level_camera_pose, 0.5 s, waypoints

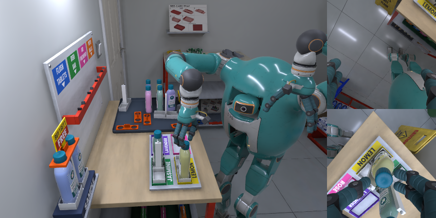R 84 484 655, -3 100 -2, -63 -3 -77, 37, tips 0 -26 145, 12 28 146, -12 27 146. L 403 360 615, 0 100 0, -58 0 81, 126, tips 0 75 145, 12 -74 147, -12 -74 147. Base. Camera 676, 0 47 88, 100 0 0
R521621414497600498437497423037t500500500i500500500m500500500 L601590404500600500442500581126t500500500i500500500m500500500 B500500500

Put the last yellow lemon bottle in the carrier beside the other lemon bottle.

R518610433498600499444498417045t500496501i500503501m500503500 L601590404499600500442500581126
